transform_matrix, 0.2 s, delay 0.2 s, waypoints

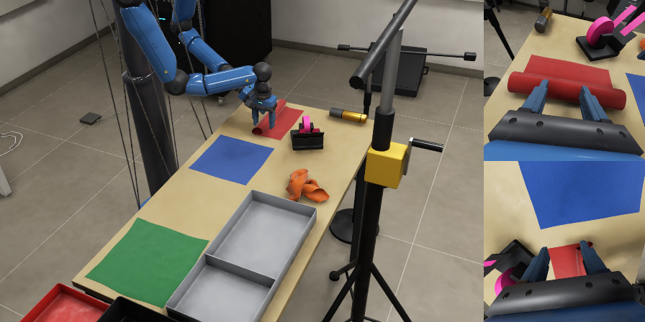R 445 9 89, 0 0 -100, -100 0 0, 60. L 375 180 53, 83 1 -56, 0 -100 0, 61. Base. Camera 1190 -1476 1165, -40 69 -60, 89 46 -6
right matrix: -0.001 -1.000 -0.003 0.445 -1.000 0.001 0.002 0.009 -0.002 0.003 -1.000 0.089; gripper: 0.060
left matrix: 0.559 0.005 0.829 0.375 -0.001 -1.000 0.007 0.180 0.829 -0.005 -0.559 0.053; gripper: 0.061
base: 0.000 0.000 0.000

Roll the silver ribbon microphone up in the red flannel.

right matrix: -0.002 -1.000 -0.007 0.445 -1.000 0.002 -0.001 0.009 0.001 0.007 -1.000 0.090
left matrix: 0.693 -0.003 0.721 0.368 -0.002 -1.000 -0.002 0.178 0.721 0.000 -0.693 0.044
